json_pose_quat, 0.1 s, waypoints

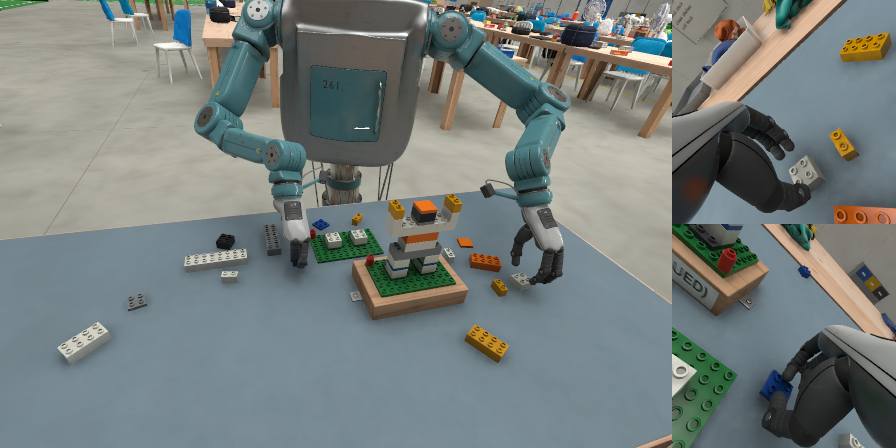R 534 -53 23, 1 -1 -100, 95 32 0, 7, tips 18 30 107, 18 62 108, 6 44 64. L 505 431 46, 0 0 -100, -89 -46 0, 41, tips 15 -19 124, 24 -74 125, 7 -74 125. Base. Camera 1096 63 524, -82 -6 -57, -11 99 6
{"right": {"position": [0.534, -0.053, 0.023], "rotation": [0.005, 0.583, 0.813, -0.001], "gripper": 0.007, "thumb": [0.018, 0.030, 0.107], "index": [0.018, 0.062, 0.108], "middle": [0.006, 0.044, 0.064]}, "left": {"position": [0.505, 0.431, 0.046], "rotation": [0.002, -0.855, 0.518, 0.001], "gripper": 0.041, "thumb": [0.015, -0.019, 0.124], "index": [0.024, -0.074, 0.125], "middle": [0.007, -0.074, 0.125]}, "base": [0.000, 0.000, 0.000]}

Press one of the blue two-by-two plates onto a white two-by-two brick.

{"right": {"position": [0.485, -0.014, 0.064], "rotation": [0.006, 0.592, 0.806, -0.002], "gripper": 0.000, "thumb": [0.018, 0.036, 0.104], "index": [0.019, 0.055, 0.105], "middle": [0.006, 0.045, 0.063]}, "left": {"position": [0.505, 0.432, 0.046], "rotation": [-0.001, -0.855, 0.519, -0.001], "gripper": 0.040, "index": [0.024, -0.075, 0.125]}}
